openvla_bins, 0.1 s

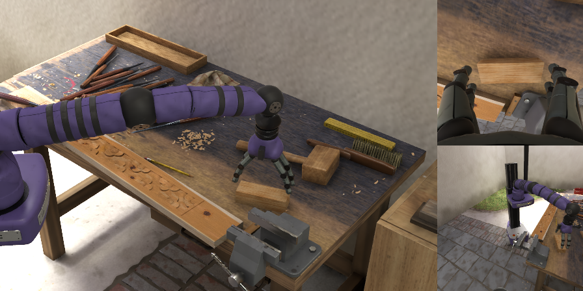R 122 94 1827, -1 82 58, 95 19 -26, 126, tips 18 -74 147, 18 74 147, -18 74 147, -18 -74 147. Camera 1204, 1 -82 -58

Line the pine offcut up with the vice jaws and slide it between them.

128 128 128 128 128 128 255 128 124 127 128 131 126 128 131 126 128 125 126
